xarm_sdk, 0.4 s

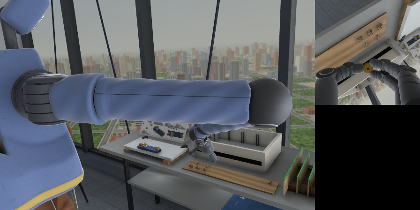R 818 -220 123, 68 28 -67, 17 83 53, 12, tips 0 -19 158, 15 14 159, -15 16 160. Base. Camera -163 -959 684, 64 73 -23, 74 -67 -8
arm.set_servo_cartesian([817.7, -219.8, 123.0, 141.9, 31.6, 146.3])
arm.set_gripper_position(67)
arm.move_thumb(0.0, -19.2, 158.5)
arm.move_index(15.2, 14.1, 159.3)
arm.move_middle(-15.2, 16.3, 159.9)
base.move(0.0, 0.0, 0.0)

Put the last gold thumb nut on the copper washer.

arm.set_servo_cartesian([803.5, -107.0, 121.4, 142.2, 32.1, 156.2])
arm.set_gripper_position(0)
arm.move_thumb(0.0, -16.2, 157.5)
arm.move_index(15.2, 12.1, 159.3)
arm.move_middle(-15.2, 12.3, 158.9)
